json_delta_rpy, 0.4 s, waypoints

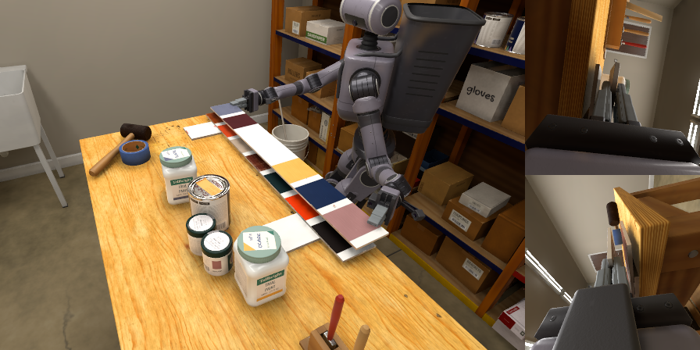R 586 188 992, 58 81 0, 0 0 -100, 7. L -24 792 992, 33 94 1, 1 -1 100, 11. Camera 88 1484 1588, 22 -79 -57, -96 -28 2

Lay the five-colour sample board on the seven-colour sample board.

{"right": {"position": {"x": -1.4, "y": -0.5, "z": -18.9}, "rotation": {"roll": 0.8, "pitch": 0.3, "yaw": -0.4}, "grip": 0.00}, "left": {"position": {"x": 1.0, "y": 0.5, "z": -18.4}, "rotation": {"roll": 0.0, "pitch": 0.0, "yaw": -0.5}, "grip": 0.01}}
